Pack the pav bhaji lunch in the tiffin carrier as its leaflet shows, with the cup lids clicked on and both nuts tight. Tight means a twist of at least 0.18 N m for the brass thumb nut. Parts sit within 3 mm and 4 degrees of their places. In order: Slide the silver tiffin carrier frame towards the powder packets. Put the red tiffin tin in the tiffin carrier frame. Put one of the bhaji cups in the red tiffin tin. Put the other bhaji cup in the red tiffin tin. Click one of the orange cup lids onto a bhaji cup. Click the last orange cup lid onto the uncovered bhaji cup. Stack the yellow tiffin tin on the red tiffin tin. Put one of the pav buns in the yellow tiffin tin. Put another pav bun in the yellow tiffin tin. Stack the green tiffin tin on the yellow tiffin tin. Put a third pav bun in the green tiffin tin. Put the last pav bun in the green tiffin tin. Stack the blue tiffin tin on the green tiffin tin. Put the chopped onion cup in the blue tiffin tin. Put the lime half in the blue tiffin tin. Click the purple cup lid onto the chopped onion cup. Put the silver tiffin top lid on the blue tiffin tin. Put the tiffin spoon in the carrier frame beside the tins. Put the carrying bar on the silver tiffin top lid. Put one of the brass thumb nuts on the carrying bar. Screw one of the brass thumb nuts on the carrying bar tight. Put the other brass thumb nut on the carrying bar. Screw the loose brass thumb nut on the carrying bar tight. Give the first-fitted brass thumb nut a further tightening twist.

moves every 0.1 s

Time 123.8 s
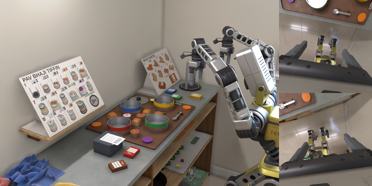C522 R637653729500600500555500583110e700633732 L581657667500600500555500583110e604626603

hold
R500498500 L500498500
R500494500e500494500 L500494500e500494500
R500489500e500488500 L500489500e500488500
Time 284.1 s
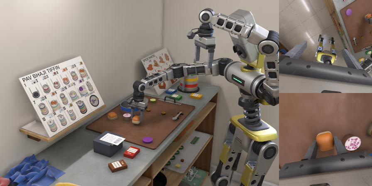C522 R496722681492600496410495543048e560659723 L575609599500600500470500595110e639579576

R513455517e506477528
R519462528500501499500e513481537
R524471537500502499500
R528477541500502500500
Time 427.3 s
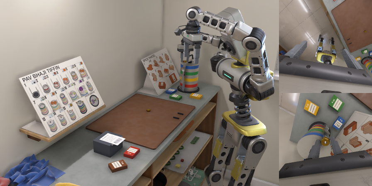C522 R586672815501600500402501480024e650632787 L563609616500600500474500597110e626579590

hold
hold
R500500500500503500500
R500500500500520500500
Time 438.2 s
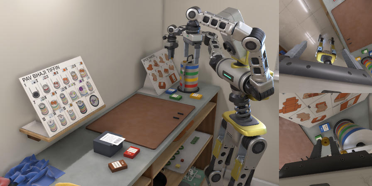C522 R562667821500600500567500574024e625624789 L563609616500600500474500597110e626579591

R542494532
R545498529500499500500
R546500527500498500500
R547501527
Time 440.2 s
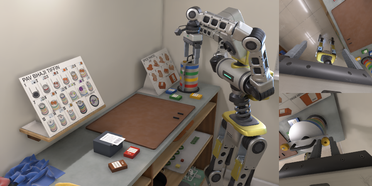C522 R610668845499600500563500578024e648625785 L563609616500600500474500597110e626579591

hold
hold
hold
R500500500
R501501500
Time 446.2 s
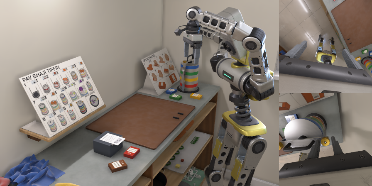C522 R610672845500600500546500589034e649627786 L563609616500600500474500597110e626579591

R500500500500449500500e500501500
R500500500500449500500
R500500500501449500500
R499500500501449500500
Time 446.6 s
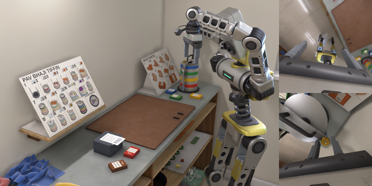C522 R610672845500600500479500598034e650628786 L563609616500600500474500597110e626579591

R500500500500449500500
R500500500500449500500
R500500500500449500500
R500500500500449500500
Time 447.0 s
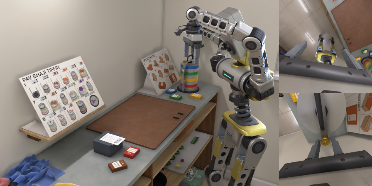C522 R610672845499600500411500546034e649630786 L563609616500600500474500597110e626579591

R500500500501449500500
R500500500501449500500e500500501
R500499500500457500500
R500500500500478500500
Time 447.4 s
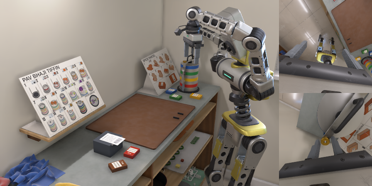C522 R610671845500600500402499480034e649631787 L563609616500600500474500597110e626579590

R500500500500494500500
hold
R500500500500500500465
hold
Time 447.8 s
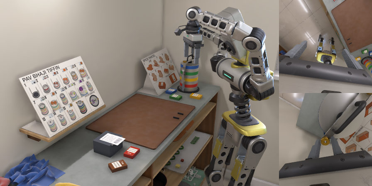C522 R610671845500600500402500478025e649631787 L563609616500600500474500597110e626579590

hold
hold
R500500500500509500500
R500500500500529500500
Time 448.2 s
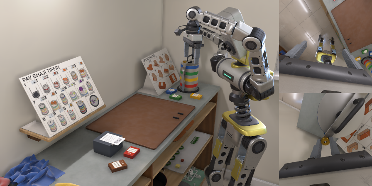C522 R610671845500600500401500484025e649631787 L563609616500600500474500597110e626579590

R500500500500545500500
R500500500500551500500
R500500500500551500500e500495499
R499500500500551500500
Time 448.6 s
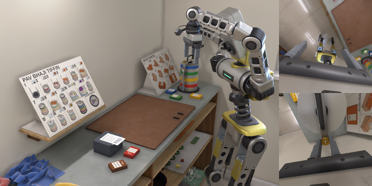C522 R610671845500600500416500554025e649630786 L563609616500600500474500597110e626579590

R499500500500552500500
R499500500500552500500
R499500501500552500500
R499500501500552500500
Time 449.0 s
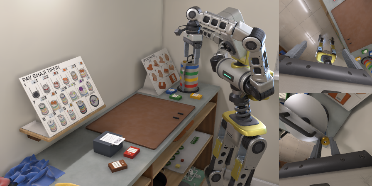C522 R610671845500600500489500599025e649629786 L563609616500600500474500597110e626579591

R499500501500552500500e499493498
R499500501500551500500
R499500501500551500500
R499500501500552501500
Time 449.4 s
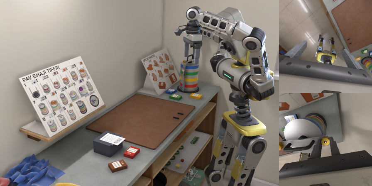C522 R610672845501600500563500578025e649626785 L563609616500600500474500597110e626579591

R499500501500552501500
R499500501500552500500
R499500501500552500500
R499500501500552501500e499493498
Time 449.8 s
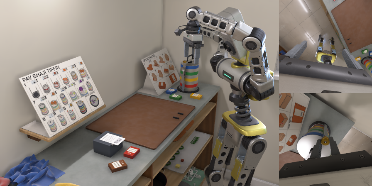C522 R610672845501600500600499509025e649625785 L563609616500600500474500597110e626579591

R500500501500552501500
R500500501500552500500
R500500501500551500500
R500500501500551500500
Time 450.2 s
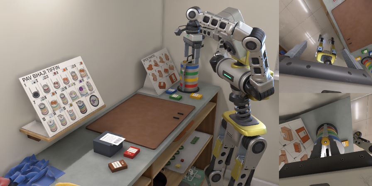C522 R610672845500600500582500443025e648622785 L563609616500600500474500597110e626579591

R500500501500552500500
R500500501500552500500
R500500501500552500500e497491498
R500500501500552500500
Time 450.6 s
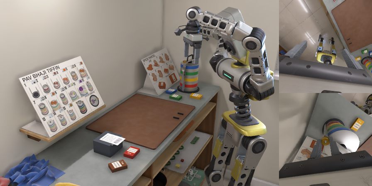C522 R610672845500600500507500400025e647619784 L563609616500600500474500597110e626579590

R500500501500552500500
R500500500500552500500
R500500500500543500500
R500500500500523500500
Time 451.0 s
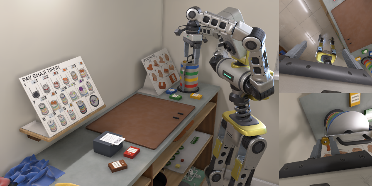C522 R610672845500600500443500418025e646616783 L563609616500600500474500597110e626579590

hold
hold
R500500500500500500510
R500500500500500500509
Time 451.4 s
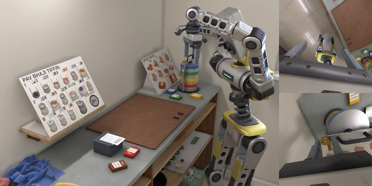C522 R610672845500600500441500419035e646616783 L563609616500600500474500597110e626579590

R500500500500498500500
R500500500500482500500
R500501500500462500500
R500501500500451500500
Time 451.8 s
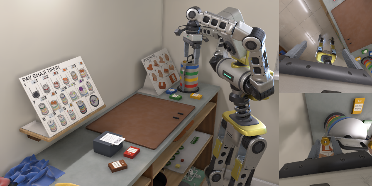C522 R610672845500600500476500403034e647618783 L563609616500600500474500597110e626579590

R500500500500448500500e500505502
R500500500500448499500
R500500500500448499500
R500500500500448500500
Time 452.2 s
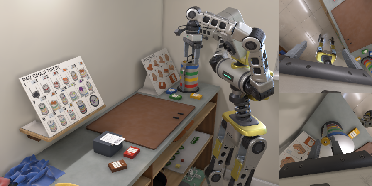C522 R610672845501600500553500415034e647620784 L563609616500600500474500597110e626579591

R500500500500449500500
R500500500500449500500
R500500500500448500500
R500500500500448500500
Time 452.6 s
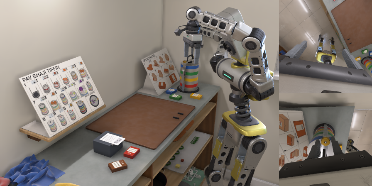C522 R610672845500600500598500478034e649624785 L563609616500600500474500597110e626579591

R500500500500448500500e500501501
R500500500500448500500
R500500500500449500500
R500500500500449500500
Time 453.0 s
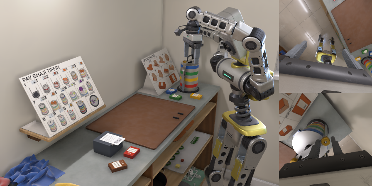C522 R610672845500600500584500554034e649625785 L563609616500600500474500597110e626579591

R500500501500448500500
R500500500500448500500
R500500500501449500500
R500500500501448500500
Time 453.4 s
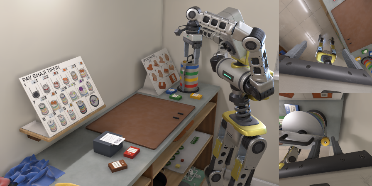C522 R610672846500600500520500598034e649628786 L563609616500600500474500597110e626579591

R500500500500448500500
R499500500500448500500
R500500500500449500500e500500500
R500500500500449500500
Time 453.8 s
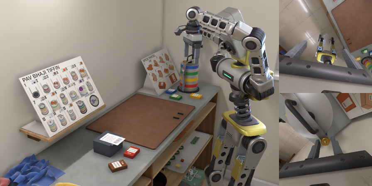C522 R610672845499600500444500583034e649629786 L563609616500600500474500597110e626579590

R500500500501448500500
R500500500501448500500
R500500500500448500500
R500500500500448500500
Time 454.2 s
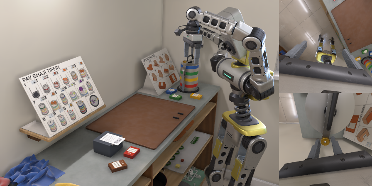C522 R610672845499600500402500518034e649631787 L563609616500600500474500597110e626579590

R500500500500450500500
R500500500501467500500
R500500500501487500500
hold
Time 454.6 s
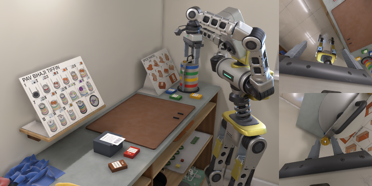C522 R610672845500600500402500478034e650631787 L563609616500600500474500597110e626579590

R500500500500500500466
hold
hold
hold
R500500500500502500500
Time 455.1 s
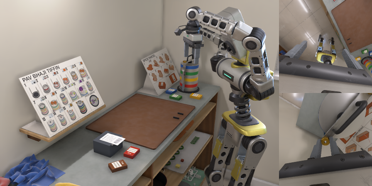C522 R610672845500600500402500478025e650631787 L563609616500600500474500597110e626579590

R500500500500518500500
R500500500499539500500
R500500500499549500500e499495499
R500500500500551500500
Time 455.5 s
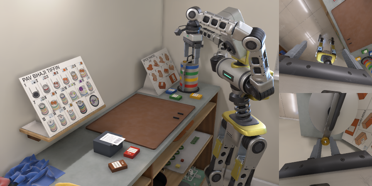C522 R610672845500600500404500526025e649630786 L563609616500600500474500597110e626579590

R500500500500552500500
R499500500500552500500
R499501500500552500500
R499501500500551500500
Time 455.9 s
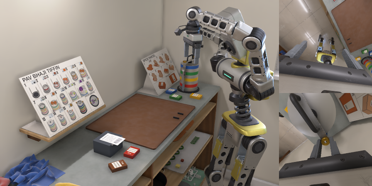C522 R610672845500600500452500587025e650629786 L563609616500600500474500597110e626579590

R499501500500551500500e499494499
R499501500500552500500
R499501501500552500500
R499501501500551500500
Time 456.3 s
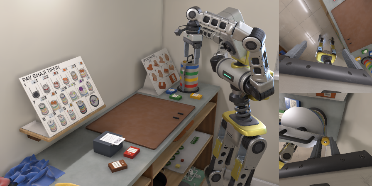C522 R610672845500600500528500596025e649627786 L563609616500600500474500597110e626579591

R499501501500552500500
R499501501500552501500
R499501501500552501500
R499501501500552500500e499494498
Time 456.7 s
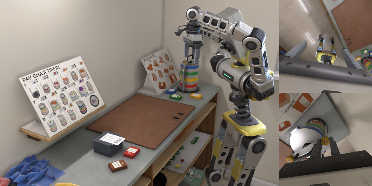C522 R610672845500600500583500556025e649626785 L563609616500600500474500597110e626579591

R500501501500552500500
R500501501500551500500
R500501501500551500500
R500501501500552500500
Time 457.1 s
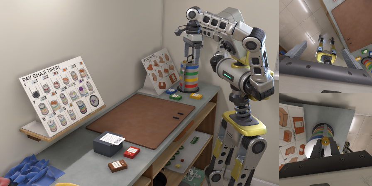C522 R610672845501600500596499471025e648624785 L563609616500600500474500597110e626579591

R500501501500552500500e498492498
R500501501500552500500
R500501501500552500500
R500501501500552500500
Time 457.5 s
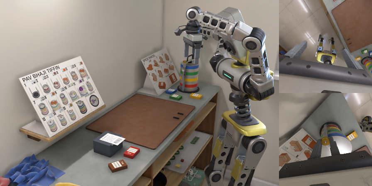C522 R610672845500600500546500411025e648621784 L563609616500600500474500597110e626579590

R500501501500552500500
R500501501500552500500
R500501500500551500500
R500501500500550500500e497491497
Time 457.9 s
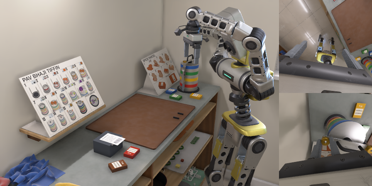C522 R610672845500600500469500405025e647618783 L563609616500600500474500597110e626579590

R500501500500534500500
R500501500500513500500
hold
hold
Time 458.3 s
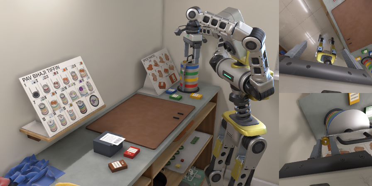C522 R610672845500600500441500419025e646616783 L563609616500600500474500597110e626579591

R500501500500500500510
R500501500500500500509
hold
hold
